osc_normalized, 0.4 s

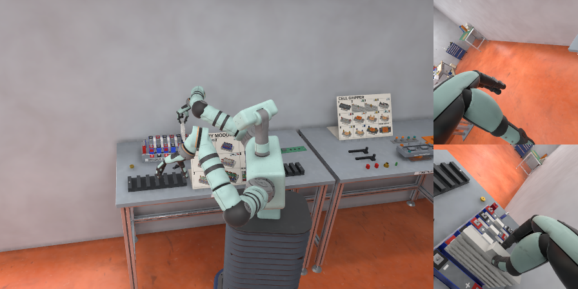R 471 -554 224, 0 0 -100, 97 22 0, 4, tips 13 27 104, 13 49 105, 6 38 53. L 399 300 456, 0 0 -100, -100 0 0, 81, tips 13 10 103, 18 -89 104, 3 -90 105. Base. Camera 219 1422 1287, 2 -85 -52, -100 -4 4

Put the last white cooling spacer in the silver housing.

[0.004, 0.011, -0.086, -0.011, -0.007, -0.028, 1.00, 0.000, 0.000, 0.000, 0.000, 0.000, 0.000, 0.000, 0.000, 0.000, 0.000, 0.000, 0.000, 0.000, 0.000, 0.000, -1.00, 0.000, 0.000, 0.000, 0.000, 0.000, 0.000, 0.000, 0.000, 0.000, 0.000, 0.000, 0.000]
